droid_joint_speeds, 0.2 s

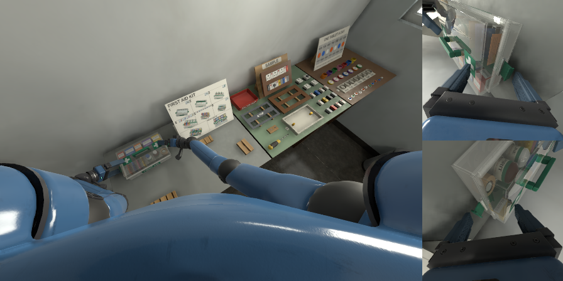R joints -40 29 37 71 -28 -26, 518 276 61, 29 82 -50, -34 57 74, 94. L joints 70 19 60 46 -97 -34, 367 538 60, 59 -48 -65, -35 57 -74, 94. Torso joints 769. Base. Camera 94 -2 876, 47 -1 -88, -3 -100 0

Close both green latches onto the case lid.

[-0.05, 0.00, 0.00, -0.02, 0.04, 0.04, 0.00, -0.04, -0.05, 0.06, 0.01, 0.02, 0.04, 0.00, 0.000, 0.000, 0.000, 0.00]
